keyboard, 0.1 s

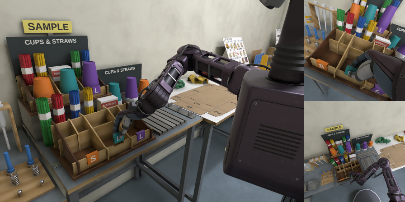R -99 381 582, -30 91 -28, -66 1 75, 7, tips 12 29 105, 20 49 106, 5 50 105, -9 35 47, -18 35 43. Base. Camera 452, 2 39 92, 100 -5 0

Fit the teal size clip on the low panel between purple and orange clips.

> f2 x7
